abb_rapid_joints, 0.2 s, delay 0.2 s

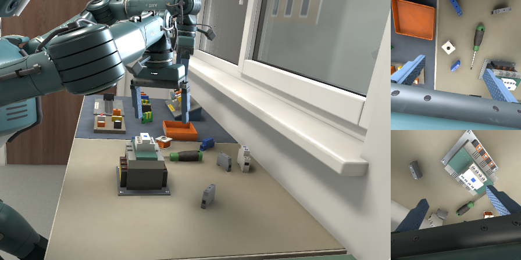R joints 114 25 -89 96 106 -93 9, 449 -53 183, 15 6 -99, -88 46 -10, 110. L joints 132 27 -118 70 -54 97 -145, 519 198 241, 0 0 -100, 0 -100 0, 110. Torso joints 243. Base. Camera 377 -850 402, 19 94 -29, 98 -16 12
T_ROB_R: MoveAbsJ [113.8,25.4,-88.7,96.3,105.8,-92.7,9.3], vmax, fine, tool0;
T_ROB_R: g_MoveTo 110.0;
T_ROB_L: MoveAbsJ [131.8,27.5,-118.3,69.8,-54.0,97.2,-144.6], vmax, fine, tool0;
T_ROB_L: g_MoveTo 110.0;
Set_torso [243.4];
Set_base [0.0,0.0,0.0];

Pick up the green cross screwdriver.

T_ROB_R: MoveAbsJ [112.6,24.4,-87.0,95.2,111.3,-99.4,13.1], vmax, fine, tool0;
T_ROB_L: MoveAbsJ [131.8,27.5,-118.3,70.0,-54.0,97.1,-144.5], vmax, fine, tool0;
Set_torso [244.4];
